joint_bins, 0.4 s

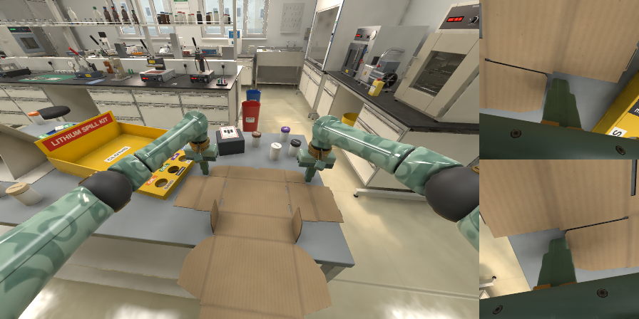R joints 94 23 -88 56 117 -103 -116, 641 -206 862, -1 0 -100, -1 100 0, 0. L joints 78 18 -53 58 100 -125 -107, 638 194 863, 0 -1 -100, 0 100 -1, 0. Torso joints 258. Base. Head 6 39. Camera 185 9 1304, 77 8 -63, 11 -99 0

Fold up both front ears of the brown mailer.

128 126 128 127 128 128 130 0 129 125 127 127 128 128 130 0 128 128 128 128 128 128
